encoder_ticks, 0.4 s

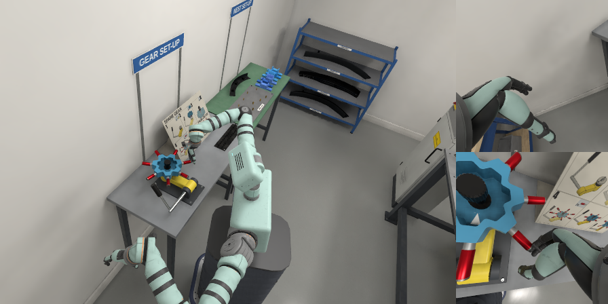R joints 92 106 -86 129 -108 94 -107, 349 -336 141, -29 50 -82, 41 -71 -58, 31, tips 12 18 104, 15 62 105, 3 61 105. L joints 54 91 -22 118 108 -95 73, 475 330 247, 0 0 -100, -100 0 0, 81, tips 13 10 103, 18 -89 104, 3 -89 105. Torso joints 230. Base. Camera 198 738 1301, -2 -72 -69, -98 -12 15
3100,3255,1070,3515,819,3119,830,31,12,18,104,15,62,105,3,61,105,2665,3078,1795,3393,3275,965,2881,81,13,10,103,18,-89,104,3,-89,105,230,0,0,2048

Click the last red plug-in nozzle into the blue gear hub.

3104,3284,1079,3530,827,3122,805,29,13,17,104,21,58,105,3,60,105,2670,3046,1797,3362,3322,988,2859,63,13,-3,104,18,-76,105,3,-76,105,230,0,0,2048
